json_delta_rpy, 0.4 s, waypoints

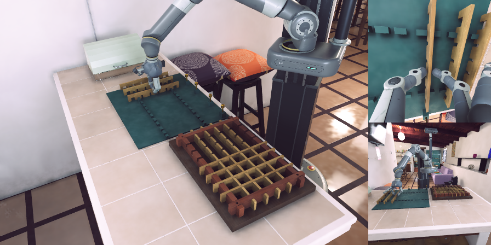R 299 -639 48, -11 -18 -98, -53 -82 21, 13, tips 0 -19 176, 30 125 157, 0 17 178, -30 125 157. Base. Camera 1379 244 794, -68 -45 -58, -51 86 -6

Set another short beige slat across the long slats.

{"arm": {"position": {"x": 0.1, "y": 0.1, "z": 0.1}, "grip": 0.00, "thumb": {"thumb_x": 0.0, "thumb_y": 6.2, "thumb_z": -0.8}, "index": {"index_x": 0.0, "index_y": 0.0, "index_z": 0.2}, "middle": {"middle_x": 0.0, "middle_y": -8.4, "middle_z": -1.7}, "ring": {"ring_x": 0.0, "ring_y": -0.3, "ring_z": 0.5}}}
